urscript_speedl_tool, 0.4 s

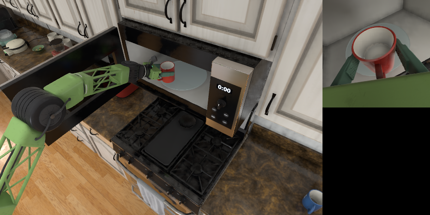R -21 704 973, 78 38 49, 53 0 -85, 79. Base. Camera 1231, -6 72 69, 100 8 0

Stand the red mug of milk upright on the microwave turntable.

speedl(in_tool([0.052, -0.021, 0.157, 0.00, 0.00, 0.00]), a=5)
rq_move(96)
set_base([0.000, 0.000, 0.000])
